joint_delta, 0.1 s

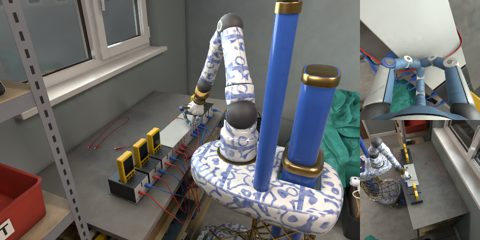R joints 60 31 16 128 38 10 -20, 391 -262 843, 34 -2 -94, 41 -90 17, 0, tips 0 -6 132, 8 4 134, -7 5 132. Torso joints 528. Base. Camera -129 816 1501, 42 -78 -47, -89 -46 -4

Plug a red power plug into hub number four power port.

R502504502499501498498518t500518485i474486471m524485475 B500500500
